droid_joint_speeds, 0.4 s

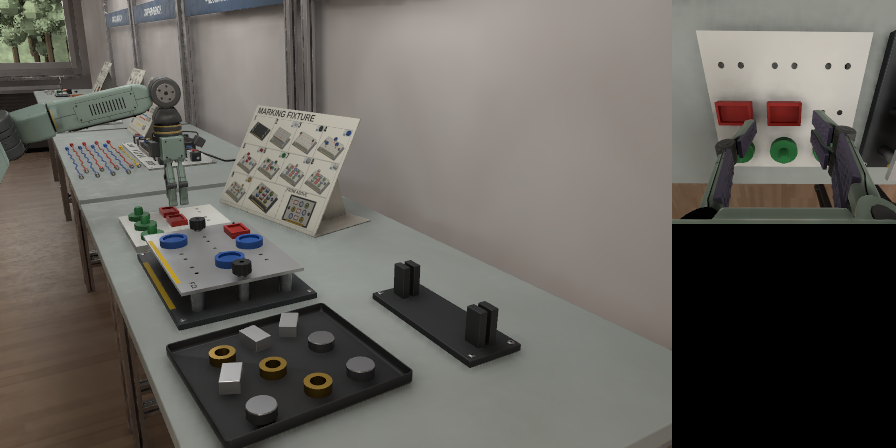R joints -74 102 79 88 78 101 -6, 702 263 947, 0 0 -100, -17 -98 0, 69. Torso joints 614. Base. Camera 179 -1015 1305, 59 74 -31, 78 -63 0

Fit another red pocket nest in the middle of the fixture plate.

[-0.01, -0.03, 0.03, 0.03, 0.03, -0.03, -0.01, 0.42, 0.000, 0.000, 0.000, 0.000]
